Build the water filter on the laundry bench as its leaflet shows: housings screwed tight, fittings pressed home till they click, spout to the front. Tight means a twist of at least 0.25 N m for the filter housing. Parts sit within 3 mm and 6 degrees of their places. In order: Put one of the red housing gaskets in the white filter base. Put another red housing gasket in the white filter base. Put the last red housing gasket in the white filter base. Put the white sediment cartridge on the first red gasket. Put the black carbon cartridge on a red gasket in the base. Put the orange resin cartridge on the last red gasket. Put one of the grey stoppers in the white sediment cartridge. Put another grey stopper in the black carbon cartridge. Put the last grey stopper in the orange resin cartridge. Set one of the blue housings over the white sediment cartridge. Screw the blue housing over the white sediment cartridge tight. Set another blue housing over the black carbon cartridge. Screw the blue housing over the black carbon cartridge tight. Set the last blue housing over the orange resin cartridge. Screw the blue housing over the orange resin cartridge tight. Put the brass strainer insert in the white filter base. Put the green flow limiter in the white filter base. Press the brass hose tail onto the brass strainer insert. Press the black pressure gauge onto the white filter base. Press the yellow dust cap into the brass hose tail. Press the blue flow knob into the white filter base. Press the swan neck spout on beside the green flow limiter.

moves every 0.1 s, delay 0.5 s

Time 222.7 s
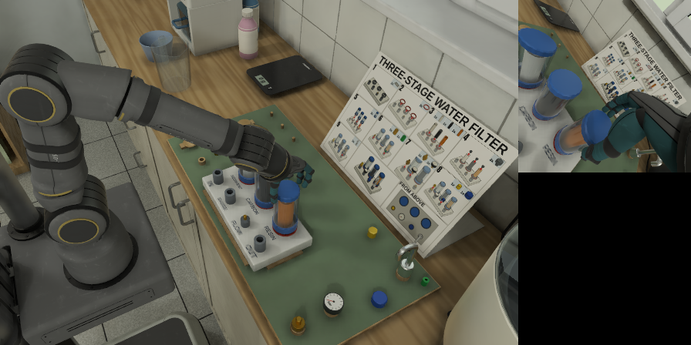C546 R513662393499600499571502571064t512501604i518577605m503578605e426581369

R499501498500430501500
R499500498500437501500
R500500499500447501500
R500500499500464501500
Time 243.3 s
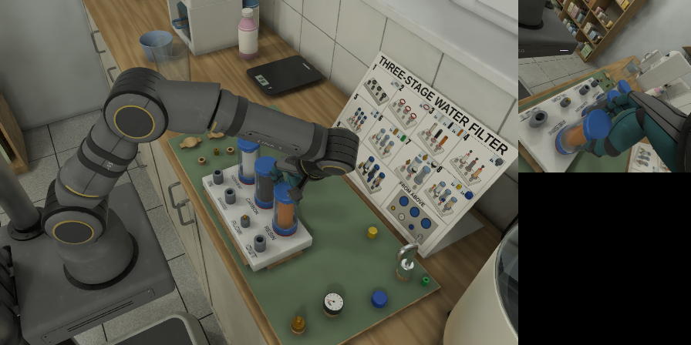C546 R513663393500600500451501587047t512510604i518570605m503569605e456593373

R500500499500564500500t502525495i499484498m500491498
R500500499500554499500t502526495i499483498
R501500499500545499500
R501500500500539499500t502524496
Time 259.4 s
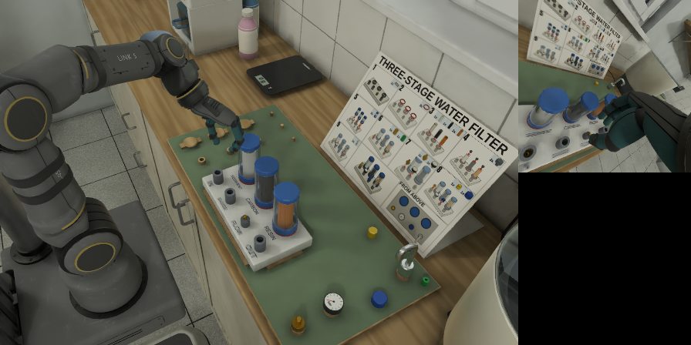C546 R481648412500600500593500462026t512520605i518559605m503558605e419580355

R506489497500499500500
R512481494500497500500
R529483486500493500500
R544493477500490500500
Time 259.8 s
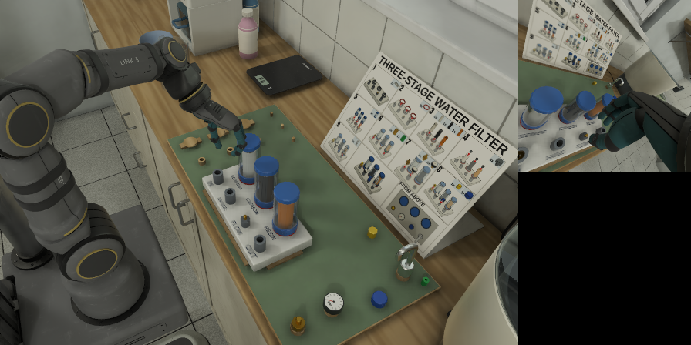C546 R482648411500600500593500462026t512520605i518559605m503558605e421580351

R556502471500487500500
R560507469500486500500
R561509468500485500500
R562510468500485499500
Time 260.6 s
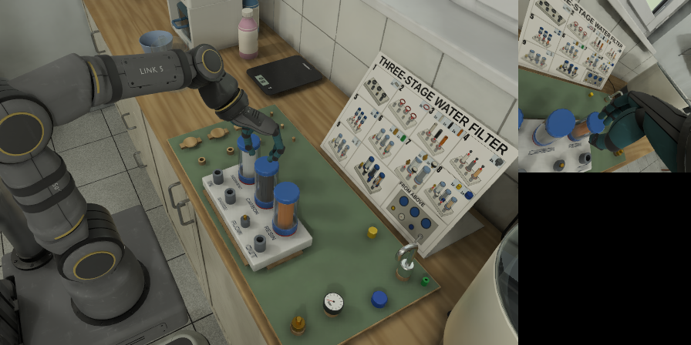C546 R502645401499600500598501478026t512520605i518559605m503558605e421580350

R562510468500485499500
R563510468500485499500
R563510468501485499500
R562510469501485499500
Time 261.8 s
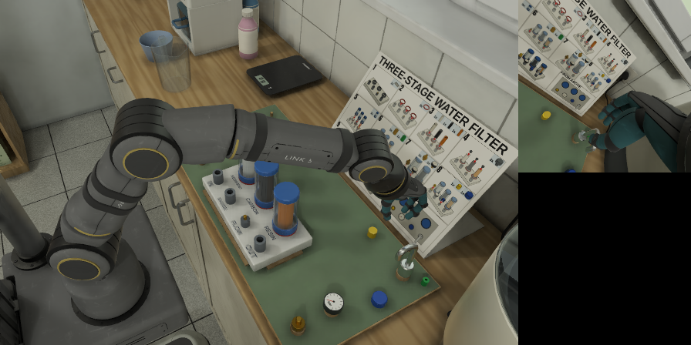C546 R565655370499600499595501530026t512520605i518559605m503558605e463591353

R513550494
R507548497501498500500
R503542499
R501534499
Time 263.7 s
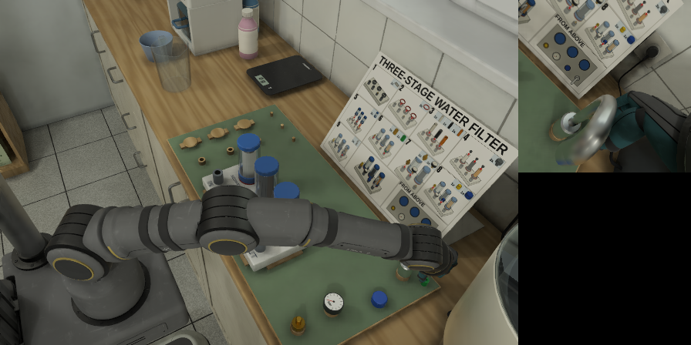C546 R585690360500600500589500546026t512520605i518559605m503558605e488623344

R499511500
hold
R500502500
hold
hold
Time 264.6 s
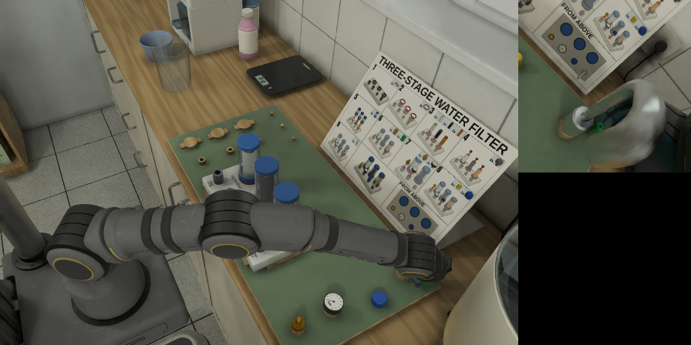C546 R585696361499600500589500546026t512520605i518559605m503558605e489625344

Rt500505500i500495500m500495500
Rt500505500i500495500m500495500
Rt500505500i500495500m500496500
Rt500503499i499498499m500499499
Rt501507498i499497499m500498499
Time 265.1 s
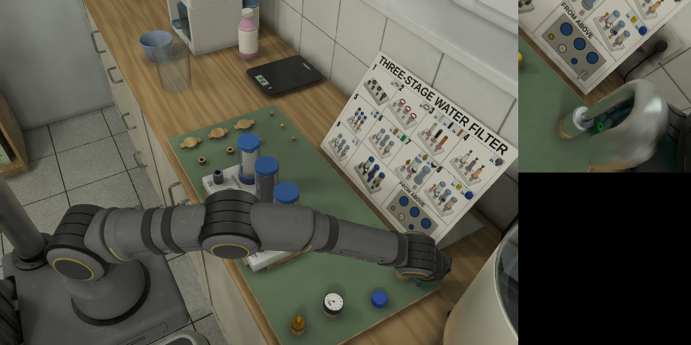C546 R585696361499600500589500546018t512525605i518555605m503554605e489625344

Rt501508497i499496498
R500497500
R500487500t500507498i500494498m501497499
R500474500
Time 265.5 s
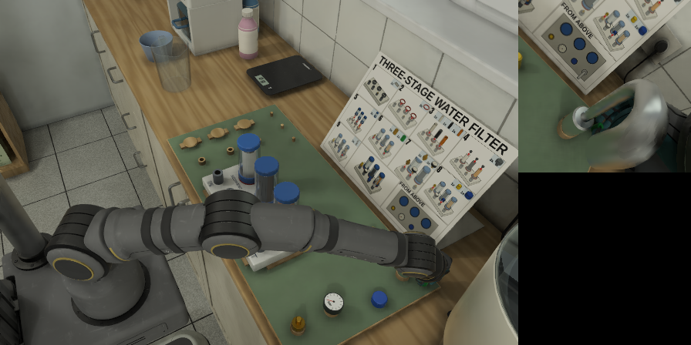C546 R585696361499600500589500546008t512529605i518551606m503549606e489625344

R500457500
R498444500500499500500m500497499
R494436501500497500500
R488435503500493500500
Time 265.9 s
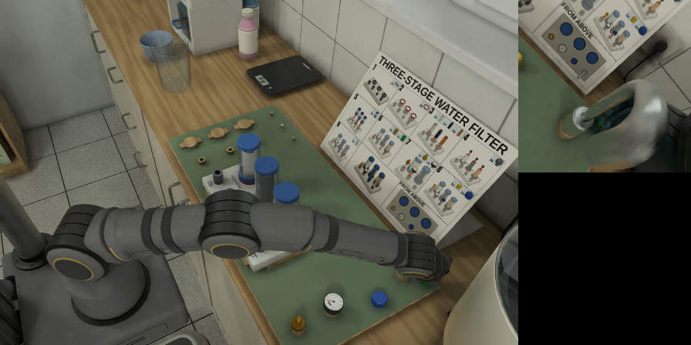C546 R585696361499600500589500546006t513531604i517550605m503549605e489625344

R477439505500487500500
R466446508500480500500
R452459510500473500500
R443472513500467500500
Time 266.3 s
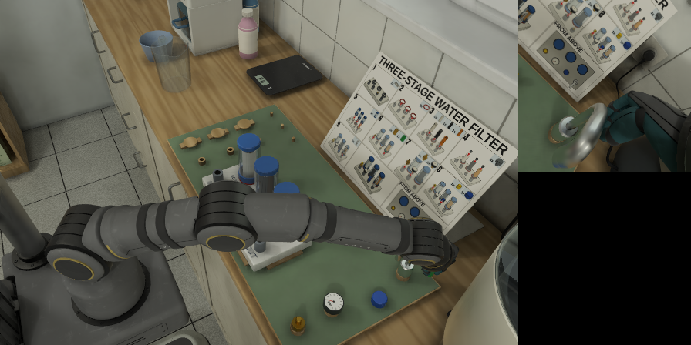C546 R585684361500600500589500546006t513531604i518549605m504549605e487620344

R437486514500463501500
R434495515500461501500
R433500515500461501500
R433501516500461501500
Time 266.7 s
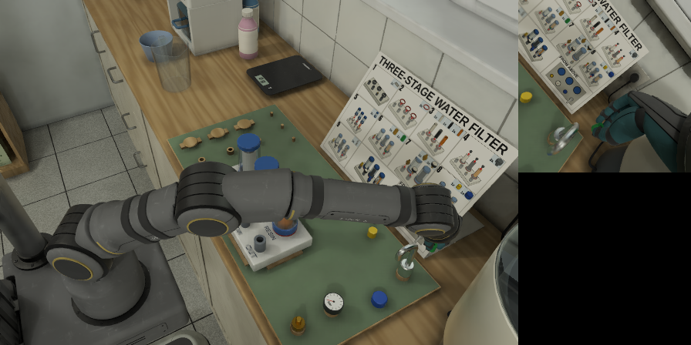C546 R578663362500600500582500557005t513531604i518549605m503548605e480609343

R433501516500460501500
R433502516500460501500
R433502515500460502500
R433503515500461502500
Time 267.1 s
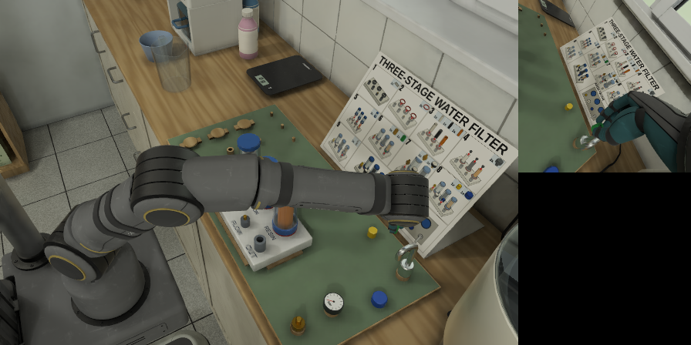C546 R558656366501600500553500585005t513531604i518549605m503548605e469597338

R434506515500461502500
R437511514500463501500
R445521513500467501500
R454532510500473501500
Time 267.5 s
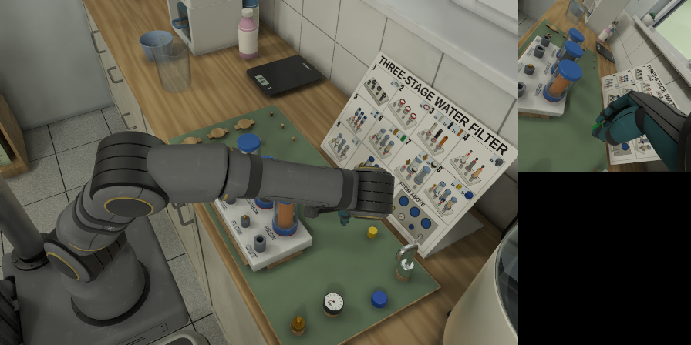C546 R535656372501600499509501600005t513531604i518549605m503548605e460591337

R468542507500481501500
R479545505500487501500
R489541502500493501500e518510488
R494534501
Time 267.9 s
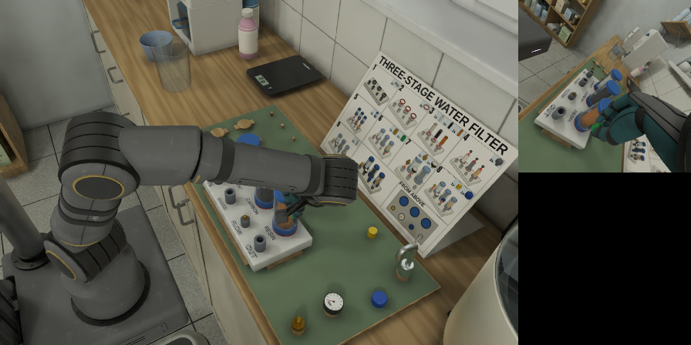C546 R513658376501600499465501594005t513531604i518549605m503548605e451586341

R498521500
hold
hold
hold
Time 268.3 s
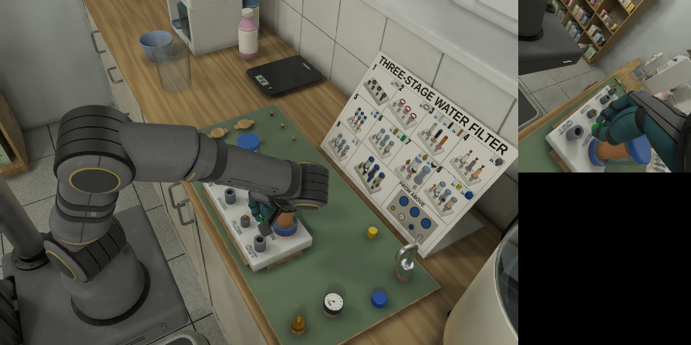C546 R500670379501600500442501581005t513531604i518549605m503548605e451586341

hold
R502500499
R502501498
R502506498
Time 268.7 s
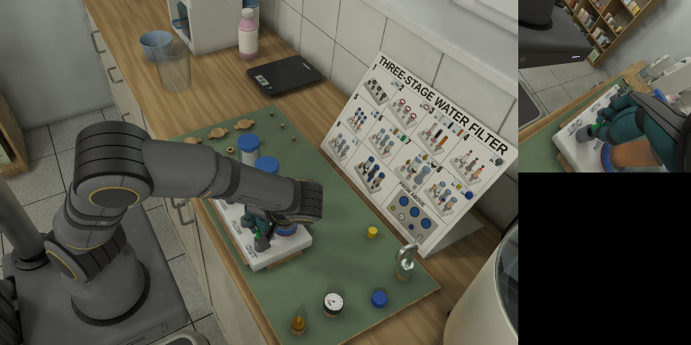C546 R498679379500600500439500580005t513531604i518549605m503548605e456588338

R501511498
R501510499
hold
hold
hold
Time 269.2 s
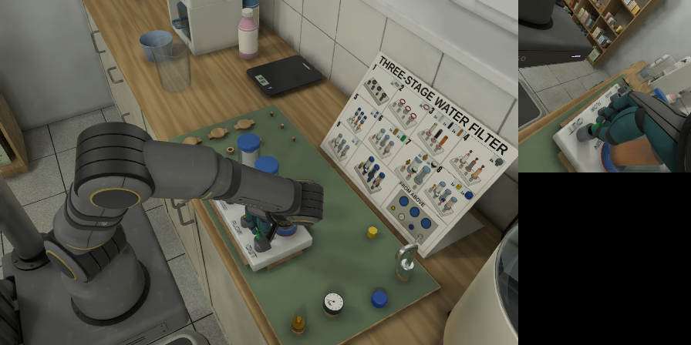C546 R498680379500600500439500580005t513531604i518549605m503548605e456589338

Rt499505498i500497499m500498499
Rt500502500i500499500m500499500
Rt500499500i500501500m500501500
Rt500499500m500502500
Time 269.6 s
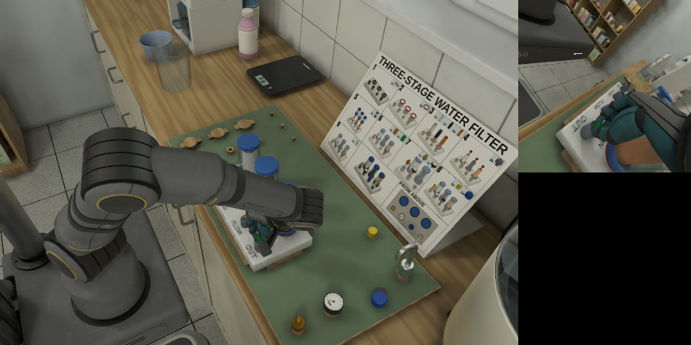C546 R499683379500600500439500580005t513531604i518549605m503548605e458590337

Rt500498500i500502500m500502500
Rt500498500i500503500m500503500
Rt500494500i500506500m500506500
Rt500489500i500511500m500511500
Rt500486500i500513500m500513500
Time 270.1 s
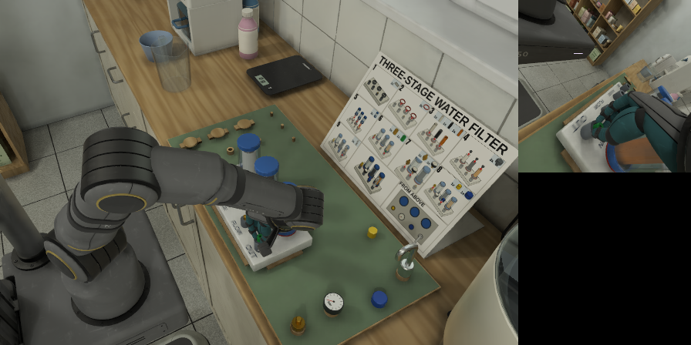C546 R499683379500600500439500580008t513529605i518550605m503549606e458590337

Ri500509500m500510500
hold
hold
hold
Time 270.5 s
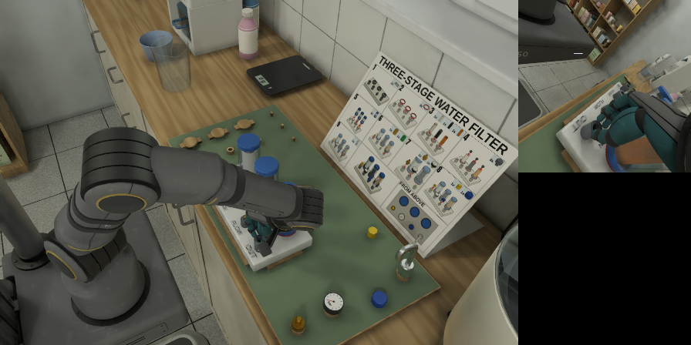C546 R499683379500600500439500580016t512526605i518555605m503554605e458590337

hold
R500498500
R500489500
R501479498500501500500
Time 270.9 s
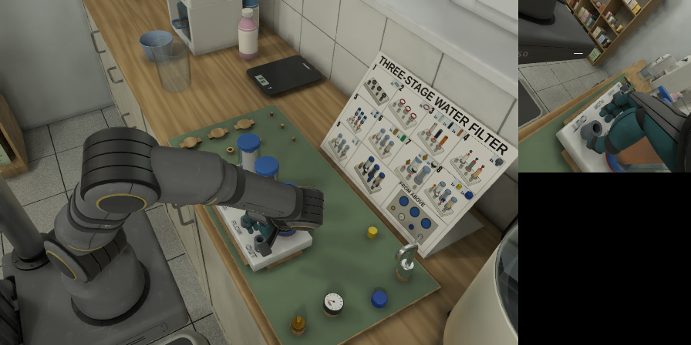C546 R499683379500600500439500580039t512514605i518565605m503565605e458590337

R506474487500509500500
R512476474500518500500
R517487460500528500500
R521497452501534500500
R522505448501538500500
R523507446500538500500
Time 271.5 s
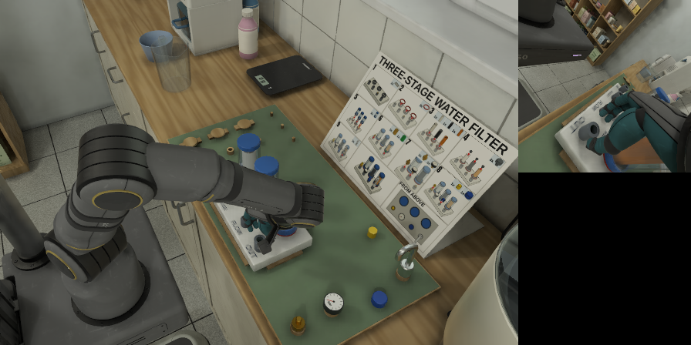C546 R499680378500600499440501580039t512513605i518565605m503565605e456589338

R523508445499539500500
R523509446499538500500
R521512451500535500500
R518516458500530500500
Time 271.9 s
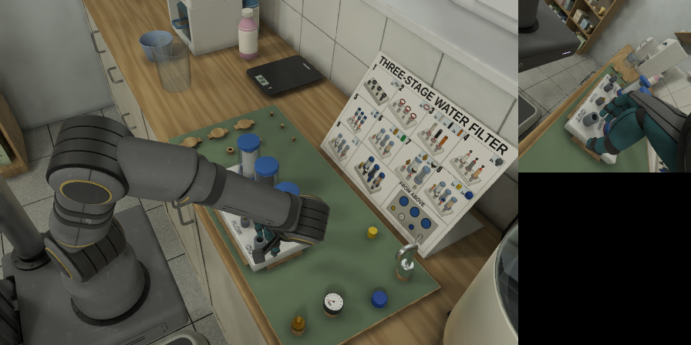C546 R504674367500600500464500593039t512513605i518565605m503565605e450586338

R512520471500521500500
R507521484499512500500
R503515494
R501508499
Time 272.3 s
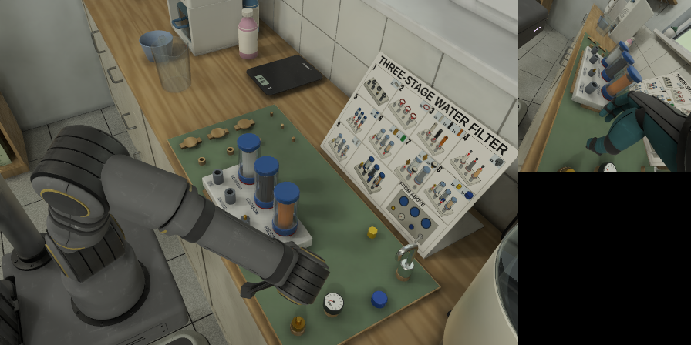C546 R512677349500600500509500600039t512513605i518565605m503565605e448586333

R501502500500500499500
hold
hold
R500510501
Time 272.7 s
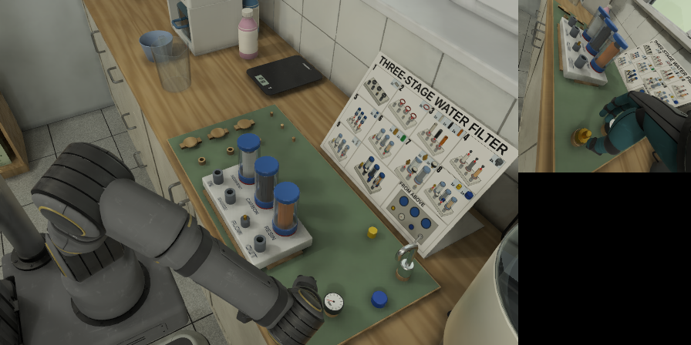C546 R517683337499600500537500593039t512513605i518565605m503565605e450589328

R500520501
R500526501
R500525500
R500517500
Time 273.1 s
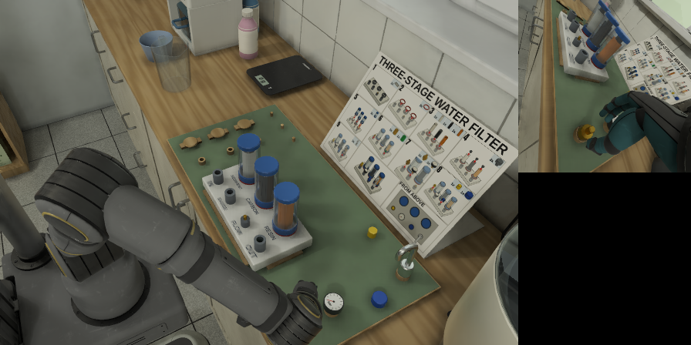C546 R517685337500600500538500592039t512513605i518565605m503565605e451589328

hold
hold
hold
hold
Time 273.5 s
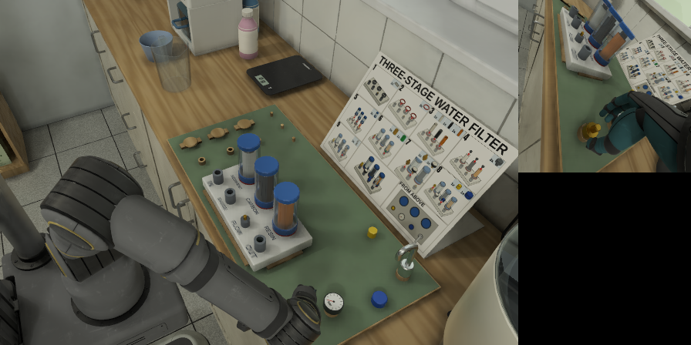C546 R517690337500600500538500593039t512513605i518565605m503565605e453591325

Rt500507500i500495500m500494500
Rt500512500i500489500m500488500
Rt500513500i500488500m500488500
Rt500506500i500493500m500495500
Rt501507498i499497499m500499499
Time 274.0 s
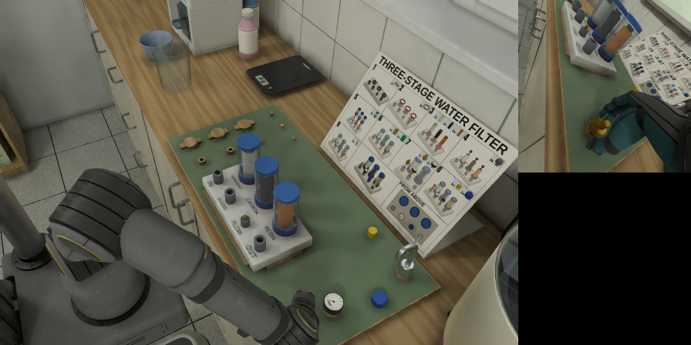C546 R517694337500600500538500593039t512513605i518565605m503565605e455593323

Rt502517494i499491497m501496498
Rt503526489i499485494m501492496
Ri499484494
R500493501t502524490i499482493m500490496
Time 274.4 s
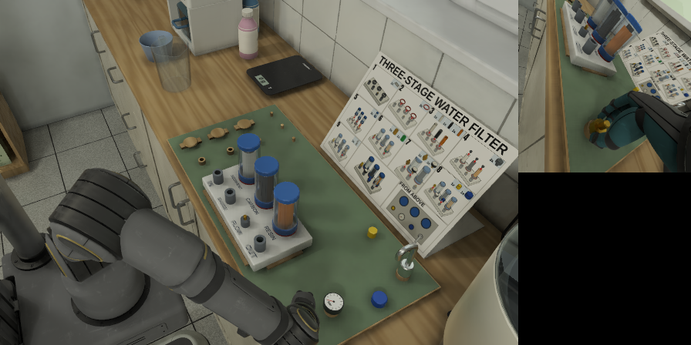C546 R517694337500600500538500593021t512522605i518557606m503555606e455593323

R500481501i499482494
R497469509500499500500
R491461522500497500500
R483465537500494500500
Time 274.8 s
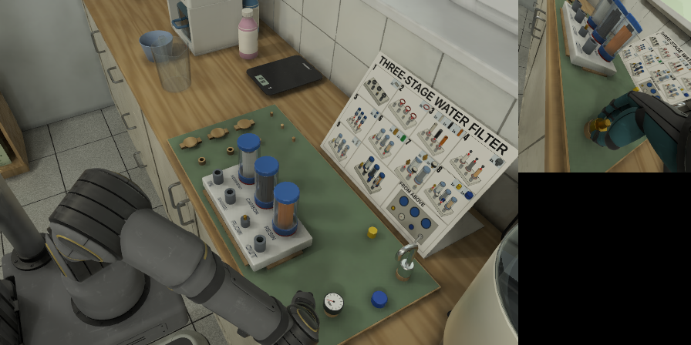C546 R517694337500600500538500593018t513525604i518557605m504556605e455593323

R477475550500492500500
R473486558500490501500
R472491561500490501500
R472493562500489501500
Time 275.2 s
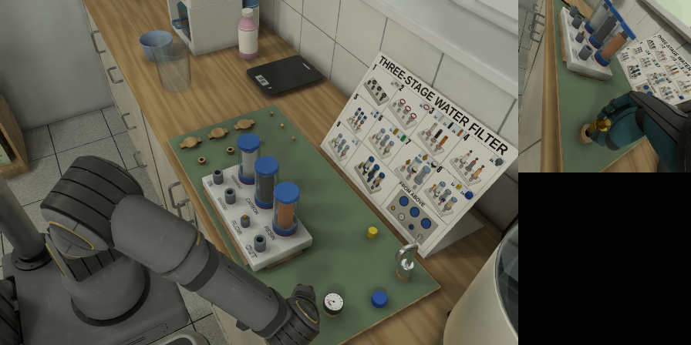C546 R516688338500600500538500593018t512525604i519556605m503555605e452591326

R471493562501490500500
R471493562501490500500
R471493562501490500500
R471493562500490501500
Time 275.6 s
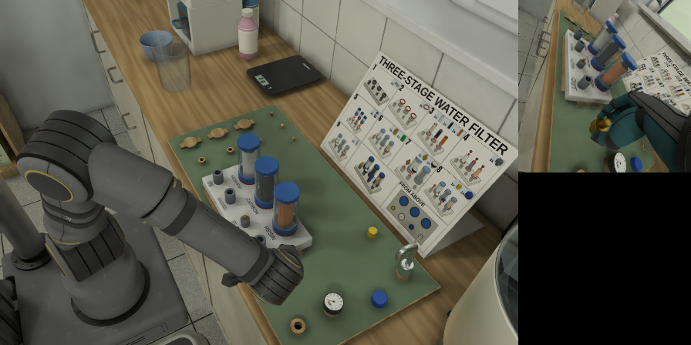C546 R508679355500600499529500596018t512525604i519556605m503555605e444584338

R472493562500490501500
R472492562501490500500
R472492561501490500500e487500513
R471492561501489500500e491501510
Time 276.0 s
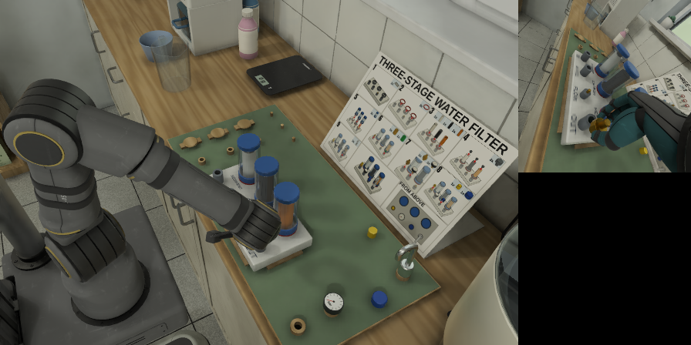C546 R498677376501600499517500599018t512525604i519556605m503555605e437581349

R472493562501489501500e499500504
R473495561501490501500e512501497
R474500558501491500500
R480507547501493500500
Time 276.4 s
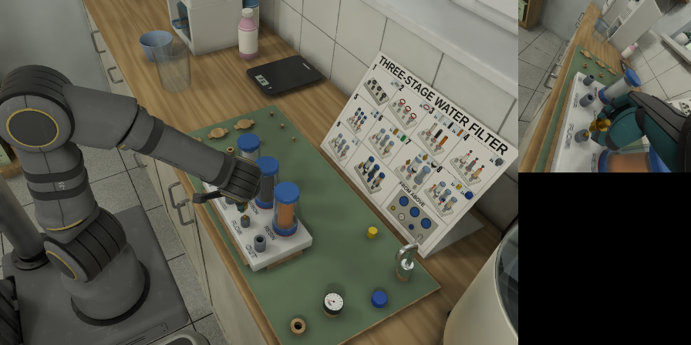C546 R488674397500600499505501600018t512525604i519556605m503555605e429580356

R488515531501495500500
R496517516
hold
Rt504524491
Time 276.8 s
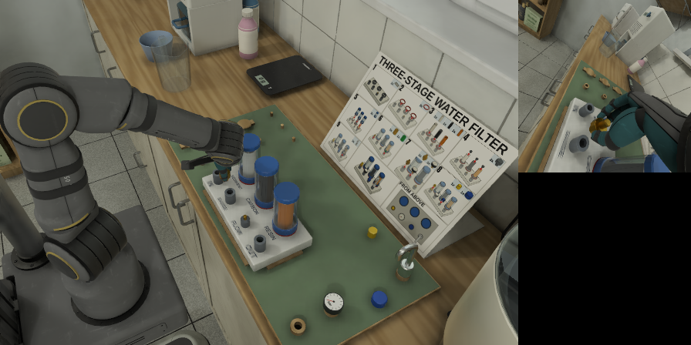C546 R477673418500600499493501600018t512525604i519556605m503555605e428581358

hold
R501500500501500500500
hold
hold
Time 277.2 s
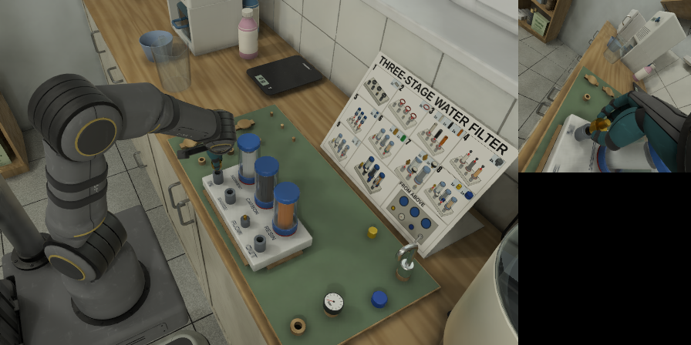C546 R473677428500600499487501599018t512525604i519556605m503555605e442582353

hold
R501506499
R501512499
R501516499
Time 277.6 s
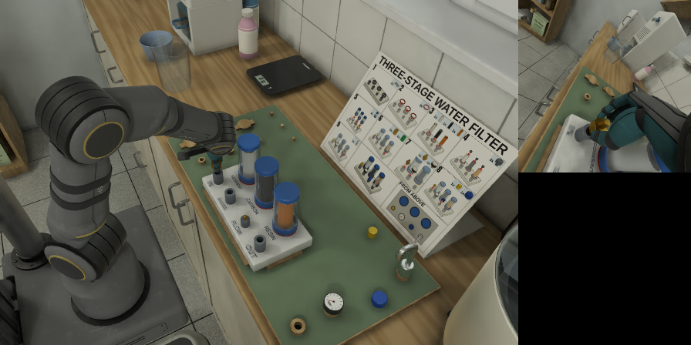C546 R473678429500600500487500599018t513525604i519556605m503555605e444583353

R501515499
R501511500
hold
hold
hold
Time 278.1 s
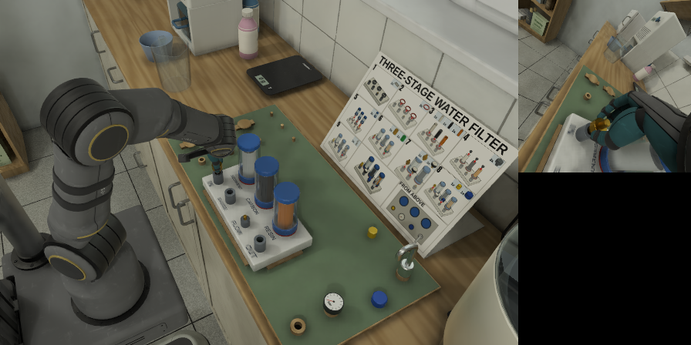C546 R473680429500600500487500599018t513525604i519556605m503554605e447583352

R501501500
R500497500t503525490i498483494m501493498
hold
R500498500
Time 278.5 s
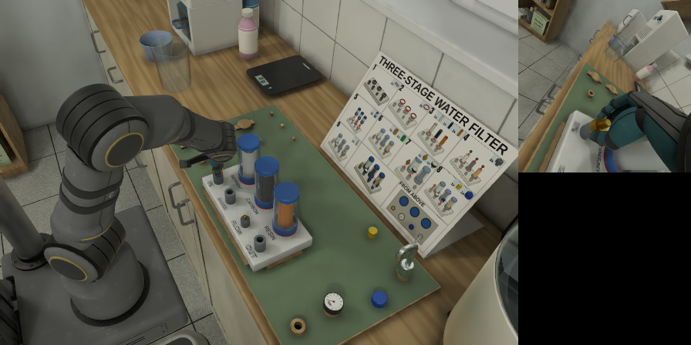C546 R473683428500600500487500599017t513525604i519555605m503554604e451585352

hold
hold
Rt501513496i499491497m500496498
Rt500501500i500499500m500499500
Rt500499500i500501500m500501500
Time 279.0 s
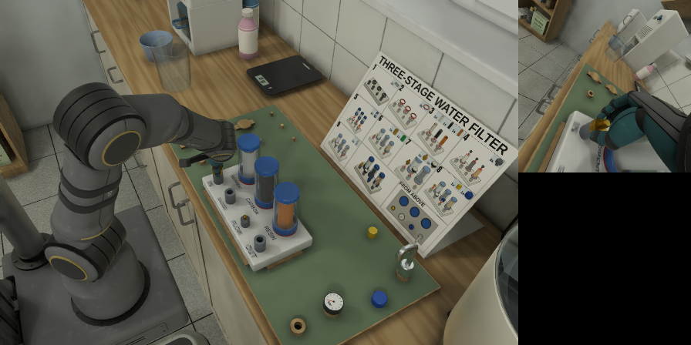C546 R473682428500600500487500599018t513525604i519556605m503554605e449584352

Rt500499500i500502500m500502500
Rt500499500i500502500m500503500
Rt500498500i500503500m500503500
Rt500491499i500508500m500508500
Rt500486499i499513500m500513500
Rt500487500i499512500m500513500
Ri499507500
hold
Rt500499500
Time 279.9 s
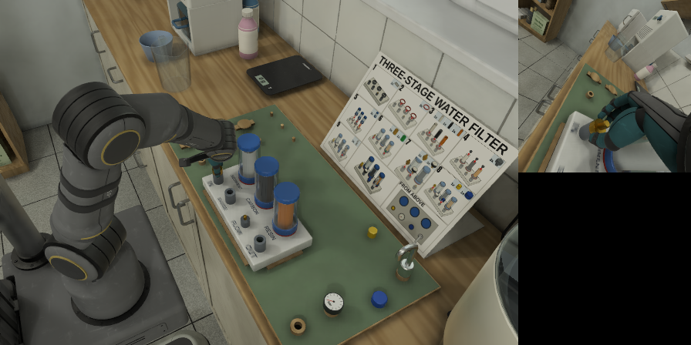C546 R473682429500600500487500599025t513521605i519559605m503558605e449584352

hold
hold
R501493500
R501481500
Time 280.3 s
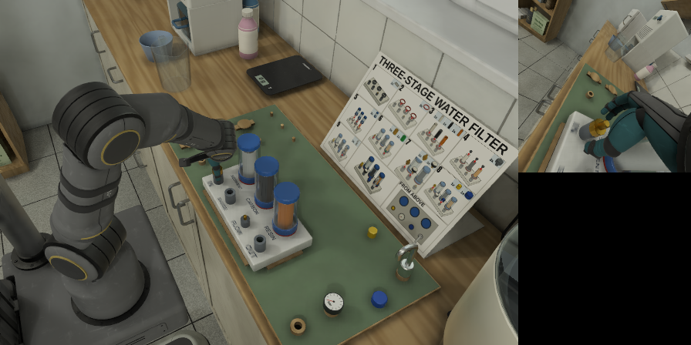C546 R473682429500600500487500599052t513507605i518572605m503572605e449584352

R502465498
R503451496
R507443491499501501500
R512441483500502501500
R520447473500503502500
R528459461500504502500
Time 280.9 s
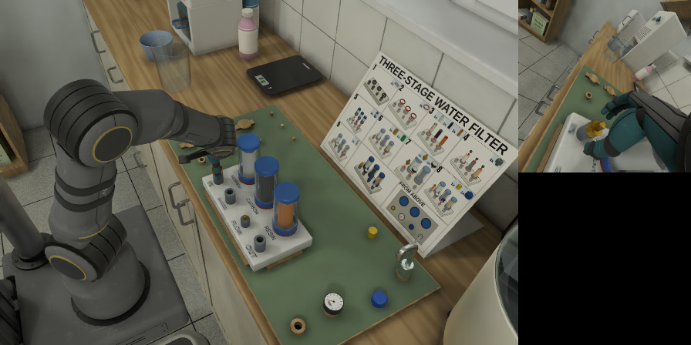C546 R473679429500600500487500599052t513507604i518572605m503572605e447583352

R536474452500505503500
R540488447500506503500
R541498445500507503500
R541503444499507503500
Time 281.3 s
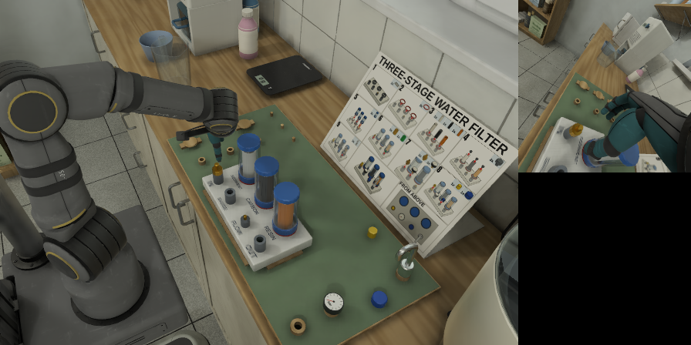C546 R476660425500600500489500599052t513507604i518572605m503572605e423581361

R541506444499507503500
R541507444499506503500
R541507445500506502500
R541507445500507502500
